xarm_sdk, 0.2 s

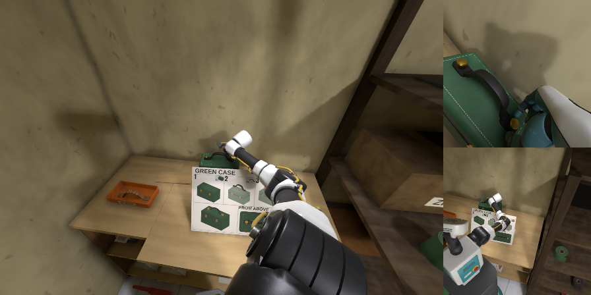R 411 -708 946, -1 -1 -100, 71 -70 0, 15, tips 15 26 124, 15 68 126, 7 44 71, -10 41 62, -22 40 56. Base. Head -54 37. Camera 40 -78 1568, 47 -65 -60, -81 -58 0
arm.set_servo_cartesian([411.3, -707.8, 945.8, 179.9, 0.6, 45.3])
arm.set_gripper_position(132)
arm.move_thumb(15.0, 26.0, 124.4)
arm.move_index(15.3, 67.8, 125.6)
arm.move_middle(6.6, 43.9, 70.6)
arm.move_ring(-10.0, 41.1, 62.4)
arm.move_little(-21.9, 39.9, 56.2)
base.move(0.0, 0.0, 0.0)
head.move(-54.5, 36.7)

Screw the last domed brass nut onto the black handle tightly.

arm.set_servo_cartesian([411.3, -708.8, 945.6, 179.9, 0.3, 63.7])
arm.set_gripper_position(131)
arm.move_thumb(14.3, 25.6, 124.5)
arm.move_index(14.7, 67.3, 125.5)
arm.move_middle(6.6, 43.9, 72.0)
arm.move_ring(-10.0, 40.9, 64.0)
arm.move_little(-21.6, 39.7, 57.0)
base.move(-0.1, 0.0, 0.0)
